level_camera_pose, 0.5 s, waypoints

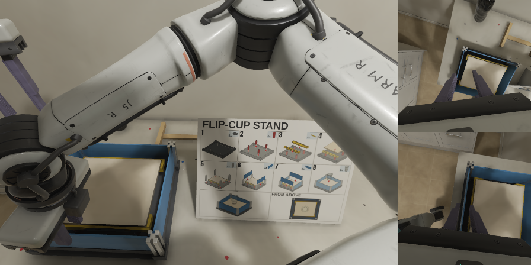R -265 392 131, -30 95 1, 4 0 100, 30. L -390 232 328, 0 100 0, 92 0 39, 50. Base. Head -23 43. Camera 1349, 0 68 73, 100 0 0
R434598283470595501504500600030 L403558332500600500592500539050 B500500500 E500500

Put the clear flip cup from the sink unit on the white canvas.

R434591283471596501503500600030 L402558332500600500592500539050 E503499
